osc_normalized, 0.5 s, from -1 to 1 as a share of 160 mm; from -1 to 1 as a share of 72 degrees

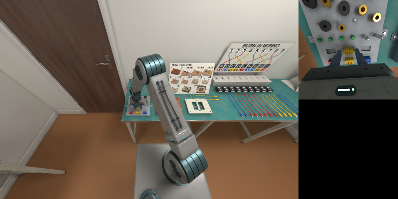R 502 242 838, 0 0 -100, -1 -100 0, 43. Base. Camera 0 150 1571, 63 -1 -78, -1 -100 0

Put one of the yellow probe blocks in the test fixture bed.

[-0.003, 0.000, -0.029, 0.000, 0.000, 0.000, 0.64, 0.000, 0.000, 0.000]
